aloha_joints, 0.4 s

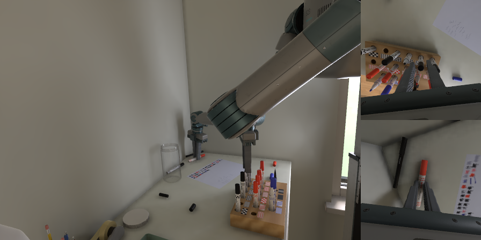R joints 23 8 38 67 -9 -83 96, 550 -544 15, 9 -8 -99, -71 69 -12, 15. L joints 53 0 -104 104 51 -88 109, 322 -122 131, 0 0 -100, -1 -100 0, 33. Torso joints 921. Base. Camera 476 742 530, 12 -97 -21, -99 -11 -8
[0.931, -0.007, -1.813, 1.814, 0.896, -1.529, 1.904, 0.26, 0.399, 0.134, 0.671, 1.176, -0.153, -1.449, 1.674, 0.12, 0.921, 0.000, 0.000, 0.000]

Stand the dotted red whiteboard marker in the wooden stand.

[0.969, 0.002, -1.782, 1.876, 0.929, -1.564, 1.901, 0.26, 0.373, 0.105, 0.649, 1.313, -0.166, -1.526, 1.649, 0.07, 0.921, 0.000, 0.000, 0.000]
